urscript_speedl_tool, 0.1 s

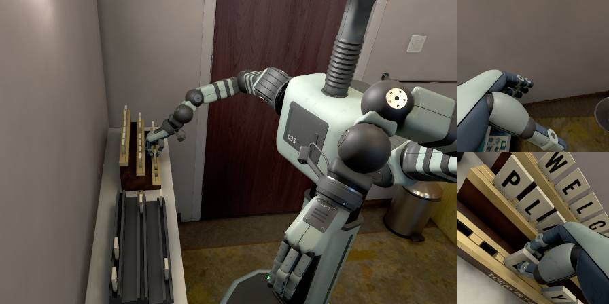R -209 788 1139, -6 100 -1, -99 -6 -10, 4, tips 12 29 104, 21 45 106, 6 47 105, -9 36 46. L 142 429 357, 0 100 0, 67 0 74, 81, tips 13 10 103, 18 -89 104, 3 -89 105, -11 -90 102. Base. Camera 862, 5 55 83, 100 -10 0

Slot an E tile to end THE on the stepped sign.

speedl(in_tool([0.000, 0.000, 0.000, 0.00, 0.00, 0.00]), a=5) # right
rq_move(237) # right
set_thumb([0.000, 0.000, 0.000]) # right
set_index([0.000, 0.000, 0.000]) # right
set_middle([0.000, 0.000, 0.000]) # right
set_ring([0.000, 0.000, 0.000]) # right
speedl(in_tool([0.000, 0.000, 0.000, 0.00, 0.00, 0.00]), a=5) # left
rq_move(0) # left
set_thumb([0.000, 0.000, 0.000]) # left
set_index([0.000, 0.000, 0.000]) # left
set_middle([0.000, 0.000, 0.000]) # left
set_ring([0.000, 0.000, 0.000]) # left
set_base([0.000, 0.000, 0.00])
